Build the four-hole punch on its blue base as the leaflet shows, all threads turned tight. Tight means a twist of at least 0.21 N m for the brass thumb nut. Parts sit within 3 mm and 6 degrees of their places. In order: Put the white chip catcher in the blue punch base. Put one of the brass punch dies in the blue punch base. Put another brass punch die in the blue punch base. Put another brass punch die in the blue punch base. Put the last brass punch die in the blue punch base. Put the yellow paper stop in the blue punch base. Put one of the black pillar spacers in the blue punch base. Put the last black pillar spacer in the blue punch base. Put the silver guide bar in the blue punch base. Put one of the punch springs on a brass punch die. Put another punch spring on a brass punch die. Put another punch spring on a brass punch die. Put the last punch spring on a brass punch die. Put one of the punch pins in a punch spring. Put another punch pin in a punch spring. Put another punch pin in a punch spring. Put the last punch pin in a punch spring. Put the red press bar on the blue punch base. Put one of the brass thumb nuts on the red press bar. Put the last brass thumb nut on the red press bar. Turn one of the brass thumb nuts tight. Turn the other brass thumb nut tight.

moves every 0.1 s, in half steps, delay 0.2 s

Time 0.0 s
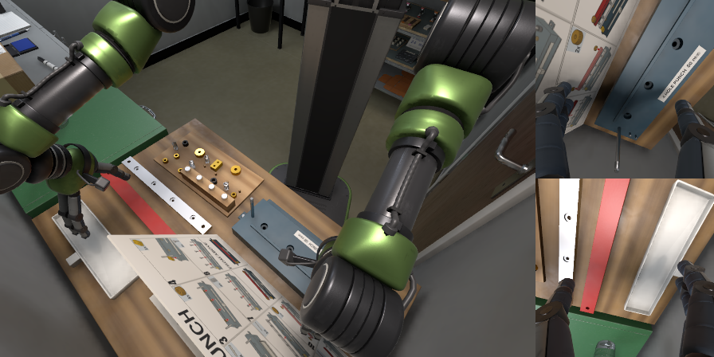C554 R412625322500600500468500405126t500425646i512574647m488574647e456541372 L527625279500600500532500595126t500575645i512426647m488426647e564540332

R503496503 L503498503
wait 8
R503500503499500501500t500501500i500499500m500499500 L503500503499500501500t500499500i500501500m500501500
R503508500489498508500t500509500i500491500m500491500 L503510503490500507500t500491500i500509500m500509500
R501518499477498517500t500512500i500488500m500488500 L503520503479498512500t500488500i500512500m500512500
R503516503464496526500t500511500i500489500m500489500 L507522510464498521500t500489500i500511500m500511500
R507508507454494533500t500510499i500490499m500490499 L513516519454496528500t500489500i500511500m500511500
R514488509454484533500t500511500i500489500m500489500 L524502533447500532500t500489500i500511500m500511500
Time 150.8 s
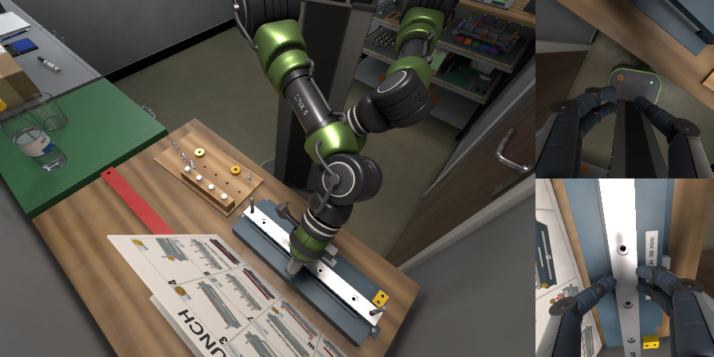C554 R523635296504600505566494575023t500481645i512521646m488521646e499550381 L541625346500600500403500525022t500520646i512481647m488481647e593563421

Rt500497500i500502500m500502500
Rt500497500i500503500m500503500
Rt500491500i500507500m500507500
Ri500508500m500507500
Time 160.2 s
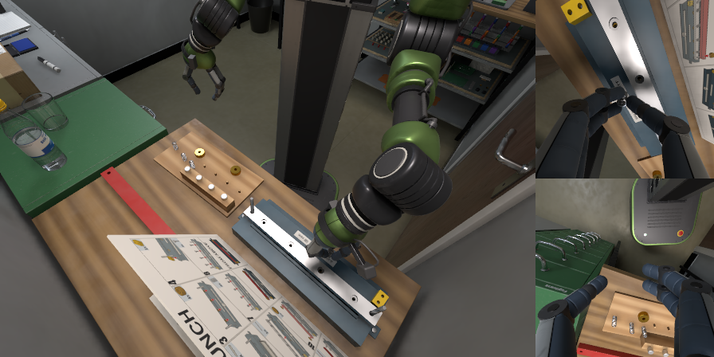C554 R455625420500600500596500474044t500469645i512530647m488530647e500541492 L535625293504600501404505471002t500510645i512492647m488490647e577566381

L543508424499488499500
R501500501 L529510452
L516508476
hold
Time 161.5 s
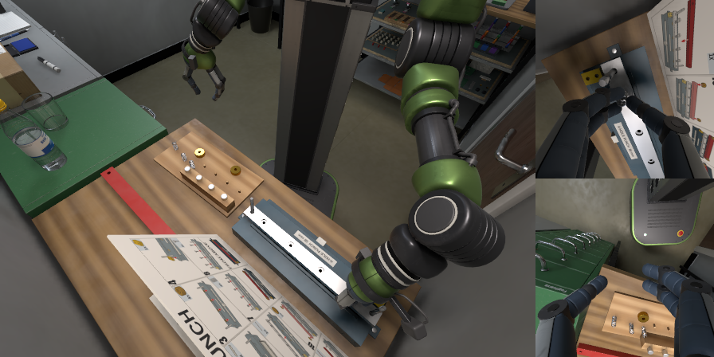C554 R455625420500600500596500474044t500469645i512530647m488530647e500541492 L544628275507600496407505463002t500510645i512492647m488490647e576563368

L500504503
L500502506
L500502506
L500500506
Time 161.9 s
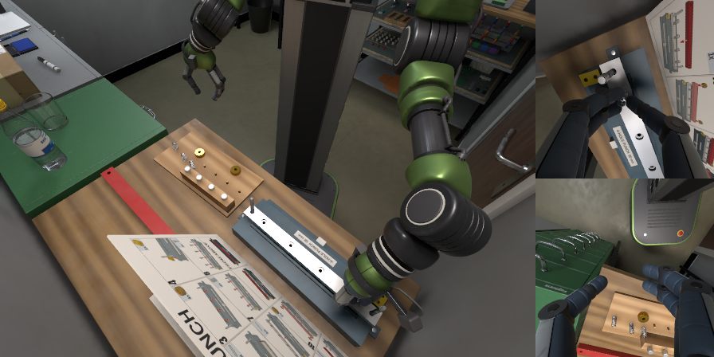C554 R455625420500600500596500474044t500469645i512530647m488530647e500541492 L544629276507599491407503463002t500510645i512492647m488490647e576563371

L500502503506500500500
L501502499511500500500
L501502493517500500500
L501500493518500502500
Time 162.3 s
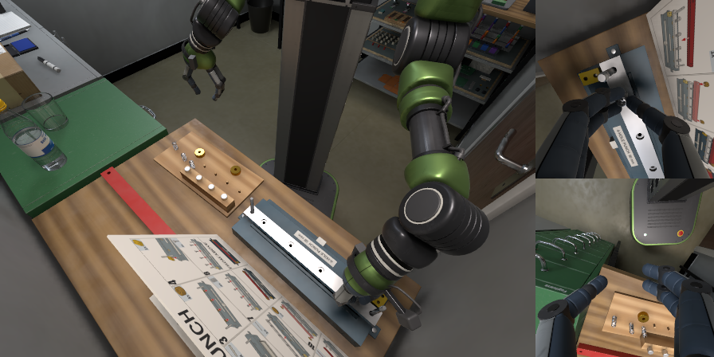C554 R455625420500600500596500474044t500469645i512530647m488530647e500541492 L544629276507599491407503463002t500510645i512492647m488490647e576563371

hold
hold
L500498500
hold
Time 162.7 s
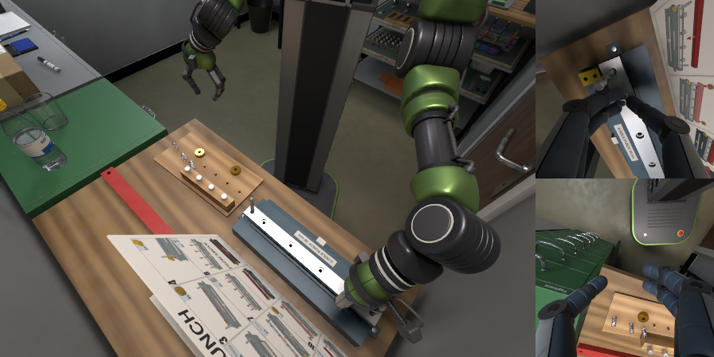C554 R455625420500600500596500474044t500469645i512530647m488530647e500541492 L544630276507600500407507463002t500510645i512492647m488490647e575562365

hold
hold
Lt500499500i500501500m500502500
Lt500501500i500501500m500501500
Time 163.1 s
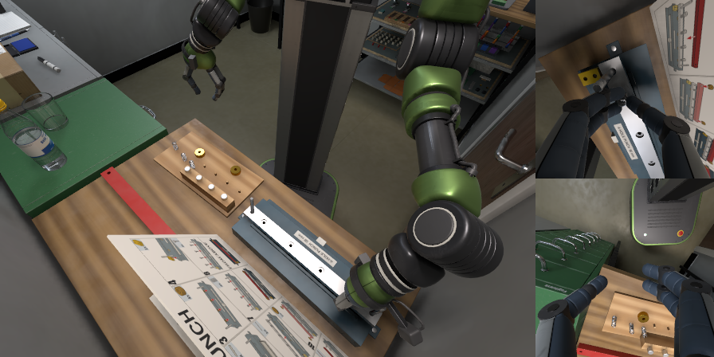C554 R455625420500600500596500474044t500469645i512530647m488530647e500541492 L544630275507600501407507463002t500510645i512492647m488490647e575561365

Lt500502500i500498500m500498500
Lt500503500i500497500m500497500
Lt500504500i500495500m500496500
Lt500505500i500493500m500494500
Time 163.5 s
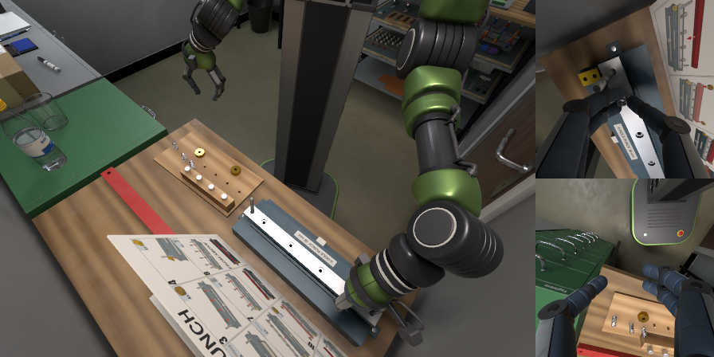C554 R455625420500600500596500474044t500469645i512530647m488530647e500541492 L544630275507600501407507463004t500511646i512491647m488489647e575561365

Lm500497500
hold
Li500499500
hold
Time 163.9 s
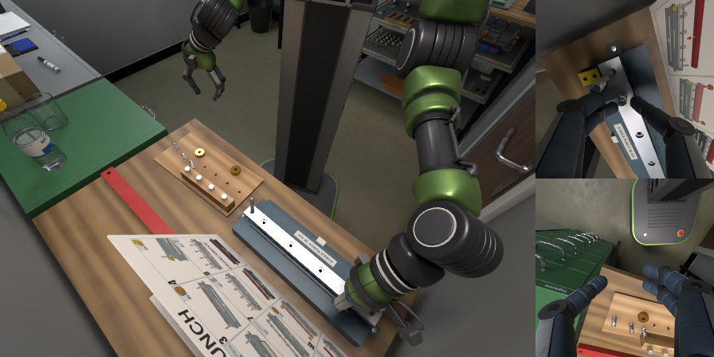C554 R455625420500600500596500474044t500469645i512530647m488530647e500541492 L544630275507600501407507463014t500516646i512485647m488484647e575561365

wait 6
L500478503t500501500i500499500m500499500
L496460510
L476450538500498500500
L454452570
L434458598500502500500
